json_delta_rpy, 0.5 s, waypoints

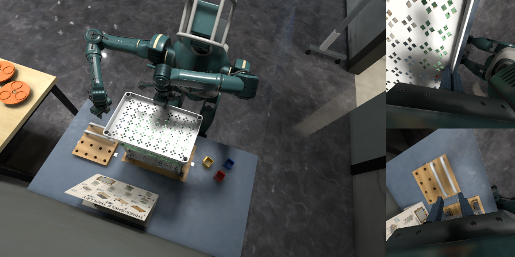R 374 -441 918, 5 -21 -98, -98 19 -9, 36. L 344 -70 1185, 0 1 -100, -100 1 0, 4. Base. Camera 763 111 1949, -42 -3 -91, -30 95 10

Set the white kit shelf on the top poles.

{"right": {"position": {"x": 0.0, "y": 0.2, "z": 0.2}, "rotation": {"roll": 0.2, "pitch": -0.3, "yaw": -0.1}}, "left": {"position": {"x": -48.0, "y": -24.9, "z": -28.6}, "rotation": {"roll": -0.7, "pitch": -0.7, "yaw": 0.1}, "grip": 0.00}, "base": {"forward": -0.4, "left": 0.1, "turn_left": 0.0}}
